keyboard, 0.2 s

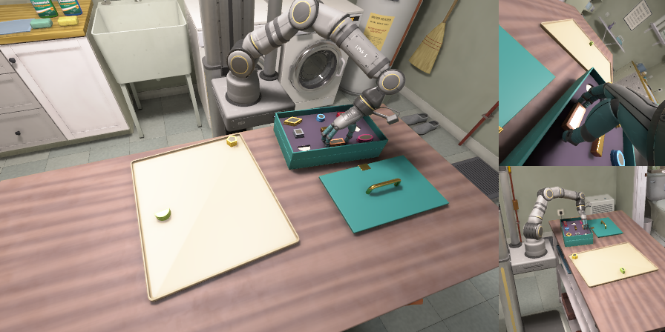R 288 544 571, 1 100 2, -98 1 -21, 56, tips 13 5 105, 20 73 105, 5 73 105. Base. Camera 1478, 1 76 65, 100 -2 0

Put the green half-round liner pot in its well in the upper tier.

> a6 r12 s3
